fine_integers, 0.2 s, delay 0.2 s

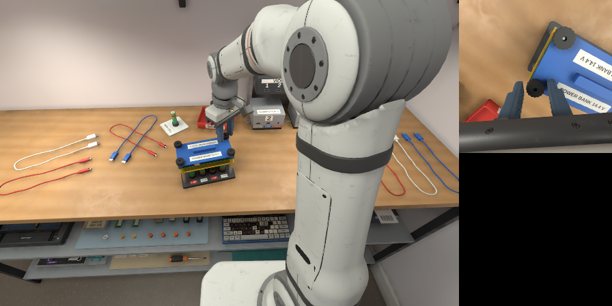R 500 156 118, 1 0 -100, -71 71 0, 33. Base. Camera 2 149 582, 67 -1 -74, -1 -100 0
49955,15589,11832,-12031,28953,13,3252,0,0,0

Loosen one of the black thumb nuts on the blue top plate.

49958,15577,11736,-12033,28959,-28,1352,-4,0,-1
